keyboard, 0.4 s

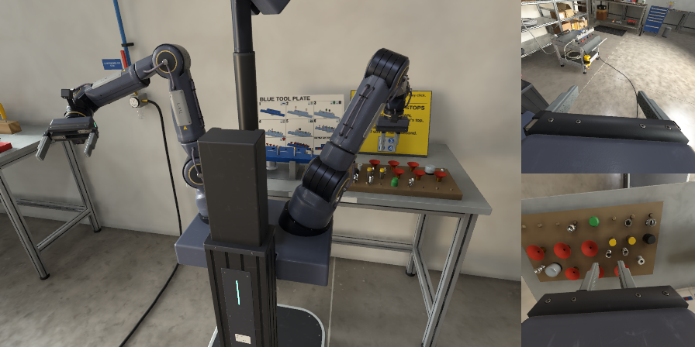R 474 488 1130, 0 100 0, -97 0 24, 34. L -538 311 770, 9 41 -91, -100 0 -10, 110. Base. Camera 608, -2 46 89, 100 4 0

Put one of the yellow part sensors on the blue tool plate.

R> a17 f37 s23 x5
